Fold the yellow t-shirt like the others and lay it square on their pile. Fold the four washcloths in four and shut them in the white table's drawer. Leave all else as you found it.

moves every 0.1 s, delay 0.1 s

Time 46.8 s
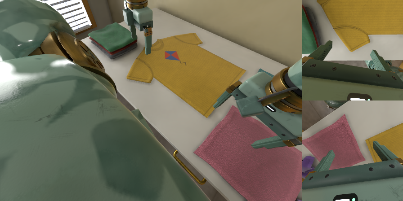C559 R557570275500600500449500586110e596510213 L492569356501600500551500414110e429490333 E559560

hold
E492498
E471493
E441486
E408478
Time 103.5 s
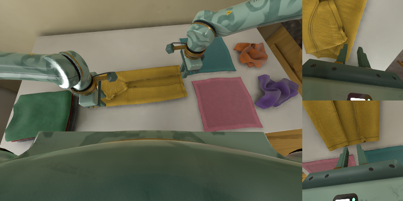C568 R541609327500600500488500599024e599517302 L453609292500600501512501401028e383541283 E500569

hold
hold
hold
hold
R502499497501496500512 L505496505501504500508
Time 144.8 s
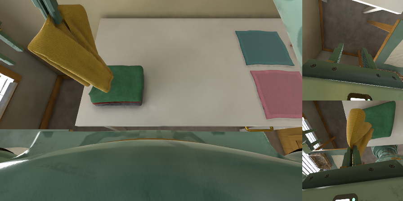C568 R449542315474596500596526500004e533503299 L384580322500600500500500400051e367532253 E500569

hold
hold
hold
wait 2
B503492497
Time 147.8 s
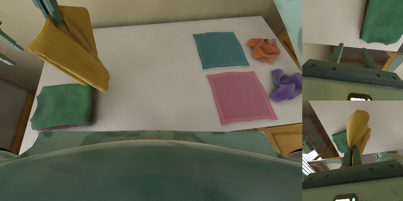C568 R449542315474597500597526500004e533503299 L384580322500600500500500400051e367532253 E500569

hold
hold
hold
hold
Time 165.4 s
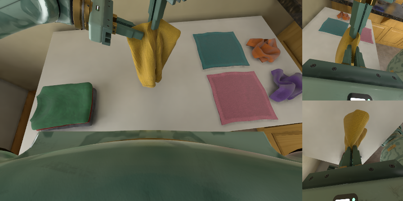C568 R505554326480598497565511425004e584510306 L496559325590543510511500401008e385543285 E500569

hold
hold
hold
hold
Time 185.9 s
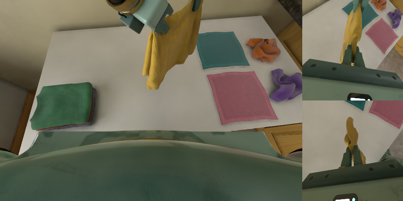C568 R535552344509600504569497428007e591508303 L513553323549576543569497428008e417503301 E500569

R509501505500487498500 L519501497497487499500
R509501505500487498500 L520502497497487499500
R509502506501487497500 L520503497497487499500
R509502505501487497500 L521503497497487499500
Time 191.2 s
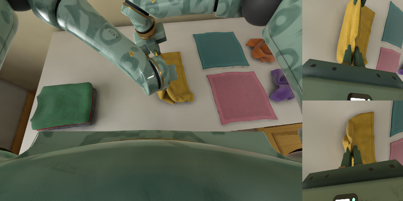C568 R507605347532593517593466512007e552535311 L511606316523582552594467510008e436535312 E500569

R478533497501500497500 L477533498501499496500e458561485
R484525497501500498500 L482526498e467548482
R491517498 L489518499e479532486
R495510499 L495510500e489518491
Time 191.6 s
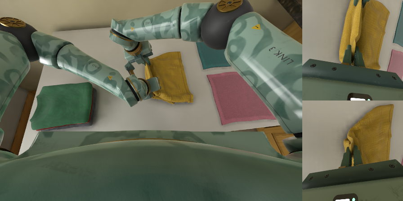C568 R498619345536592518592462511007e540544307 L502619315527581553592463510008e421556305 E500569

L498504500e496508496
L500500499500499499500e499502499
hold
hold
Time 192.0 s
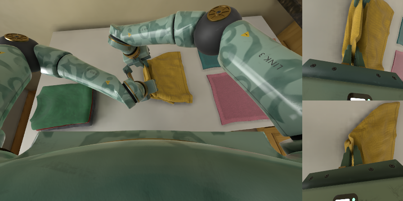C568 R497620345536592518592462511007e539544307 L501621315527581553592462511008e420558304 E500569

R500500500
hold
R500500500500500500527 L500500500500500500528
hold
hold
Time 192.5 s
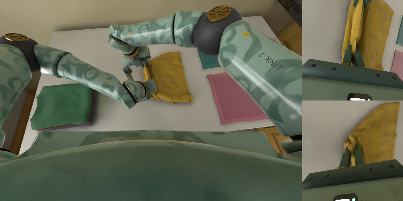C568 R497620345536592518592462511034e539545307 L501621315527581553592462511033e420558304 E500569

R500499499
hold
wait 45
R497494498 L498495496
R493484496 L494486490e493501497
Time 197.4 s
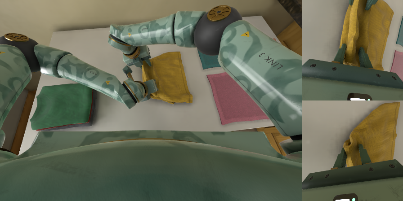C568 R497620345536592518592462511034e539544307 L501621315527581553592462511036e420558304 E500569

R489473494499499500500 L492476484500502501500
R488465494499498501500 L491470481500506504500
R495463497498496504500 L496469484498513509500
R505469501496493507500 L503475490496522516500
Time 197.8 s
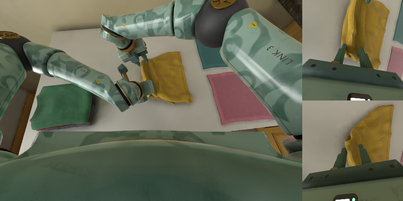C568 R493608343534592518592464513034e540535308 L498611308527582551594466505036e418552305 E500569

R516475504495491509500 L509480495495529520500
R523479506495491510500 L513483496494531521500
R528480508495491510500 L514485497494531521500
R531483508495491509500 L516487497494531521500
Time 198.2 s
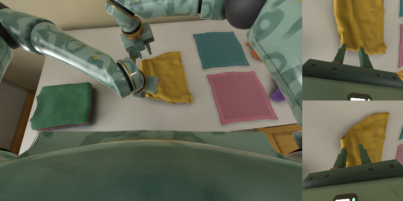C568 R500597345519597515594478527034e558529312 L501602306520592534594491467036e426535310 E500569

R532485508495491509500e549499499 L516489497494531521500
R533486507495491510500 L515492498494531521500
R532488505496490508500 L514495498495532518500
R529490503496490505500 L514498498496534513500
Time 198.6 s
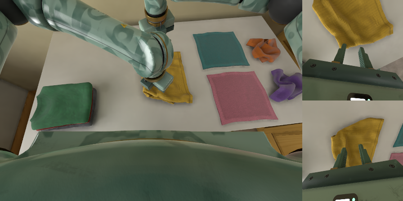C568 R514591349503599510591493541034e578529310 L508598305503598520569512429036e440528312 E500569

R526491502497490502500 L513499498497535508500
R526492502498489500500 L513500498498536505500
R527492502498489499500 L513501498498537503500e506518500
R528492501498489499500 L513501497497537503500e505520500
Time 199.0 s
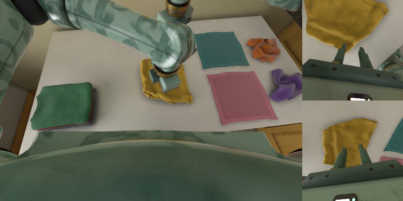C568 R525587350499600507583497556034e588526308 L514598305501599514523514404036e445532312 E500569

R527492501498489499500 L513501497497537503500e507518499
R527493501498489499500 L513501497498537503500e508516499
R528494501498489499500 L513502496498537503500
R528495501498489499500 L513502496497537503500
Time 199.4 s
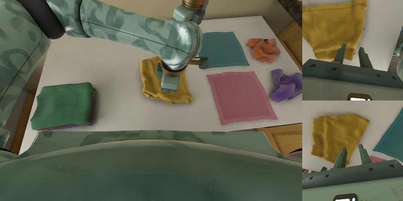C568 R537584351499600504573498569034e596523304 L519598304503600508468509406036e449539312 E500569

R527495501498490499500 L513502497497537502500
R528496500498490499500 L512502497497537502500
R528497500498489499500 L512502497498537503500
R529498500498488500500 L513502497499537502500e516515495
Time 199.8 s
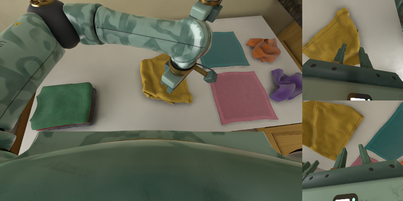C568 R549583351500600501561499579034e603521301 L525599303501600502423502436036e455545310 E500569

R529499499499487500500 L513502498499537501500e514517494
R529499499500486500500 L513504498500537501500
R530499498500486499500 L513504498501537500500
R532500496500486499500 L513504498501537500500
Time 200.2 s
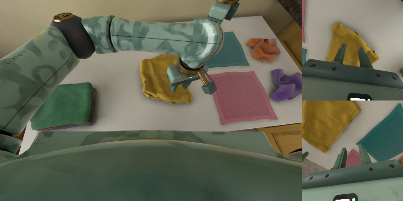C568 R562582351500600500544500590034e610521296 L531601302499600500401499486036e461551308 E500569

R531499495500485500500 L514505498500537500500
R531499495499485500500 L514506498500537500500
R530499495499485500500 L514506498501537499500e513519490
R529499494500485500500 L513507498501537499500e513519489
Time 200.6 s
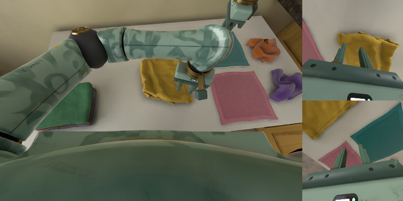C568 R575583349500600499523501597034e617520290 L537604301499600500408499540036e467558304 E500569

R528500493500486500500 L513509498500537500500e514517488
R527500493500487500500 L513509497500537500500
R526502492500488500500 L513512497501537500500
R524504492500488500500 L513515498501537499500
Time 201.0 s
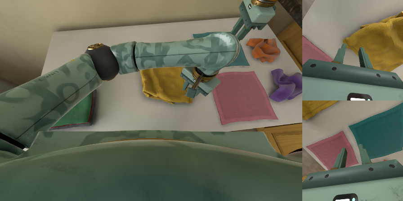C568 R587583346500600500502500600034e623520283 L542608301499600500443500582036e473564299 E500569

R520505492500490500500 L511515498500532499500
R514504493500493499500 L508512498500525500500
R508502495500496499500 L505507499501515500500
R503501498 L502502499501507499500
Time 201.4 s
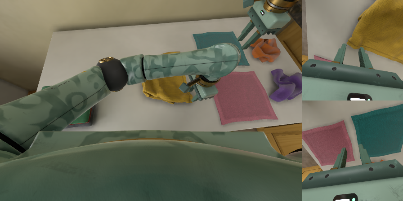C568 R595585343500600500489500599034e627521279 L547614300499600500483500598036e477569295 E500569

hold
hold
hold
L500503500
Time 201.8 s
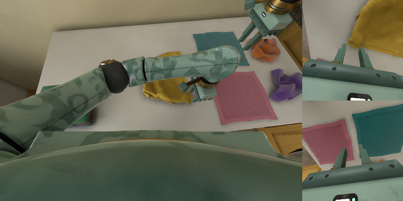C568 R596585343500600500489500599034e627521279 L547614300500600501486499599036e476569295 E500569

L500507500
L500512500500499500500
L500514500
L500515501
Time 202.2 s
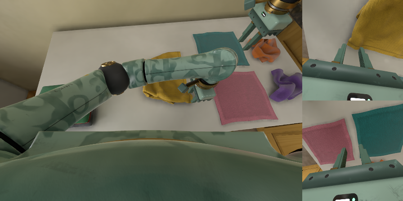C568 R596585343500600500489500599034e627521279 L547618300500600501485499599036e476571293 E500569

L500515501499500500500
L500512500
L500508500
hold
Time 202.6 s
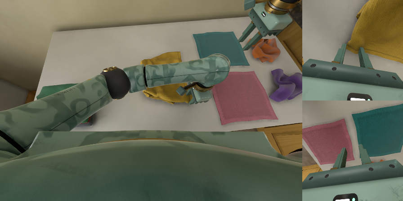C568 R596585343500600500489500599034e627521279 L547623301500600499485501599036e476574291 E500569

hold
hold
L500500500
L500501500
L500502499
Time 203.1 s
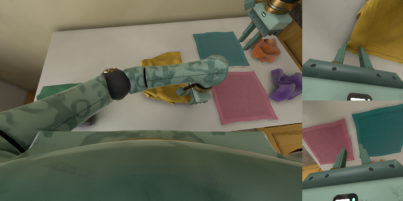C568 R596585343500600500489500599034e627521279 L547624301500600500485500599036e476574291 E500569

L500502499
L500502499
L500502500
L500502500
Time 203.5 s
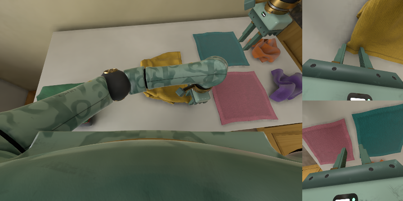C568 R596585343500600500489500599034e627521279 L547625301500600500485500599036e476575291 E500569

L500502500
L499502500
L499502499
L500502499
